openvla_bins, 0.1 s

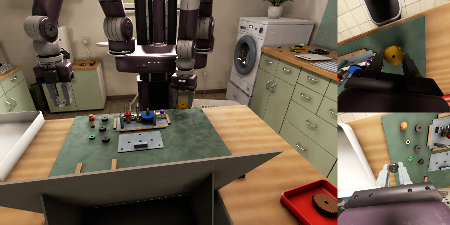R -351 -37 661, 0 87 49, 99 -9 15, 27. L 59 -35 829, -2 87 49, 95 17 -27, 52. Base. Camera 444, 1 -87 -49

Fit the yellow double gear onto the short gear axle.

128 128 128 128 128 128 1 113 122 118 127 137 134 113 128 128 128
